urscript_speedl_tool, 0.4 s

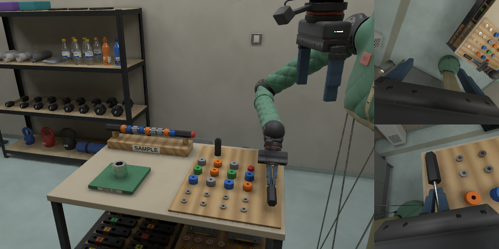R 309 655 1026, -15 75 -64, -98 0 22, 9. L 244 160 589, 0 100 0, -7 0 100, 110. Base. Camera 1503, -1 37 93, 100 2 0

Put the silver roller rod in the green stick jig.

speedl(in_tool([0.110, 0.099, -0.148, 0.33, -0.56, -0.47]), a=5) # right
rq_move(255) # right
speedl(in_tool([0.001, 0.000, 0.000, 0.00, 0.00, 0.00]), a=5) # left
rq_move(0) # left
set_base([0.000, 0.000, 0.000])
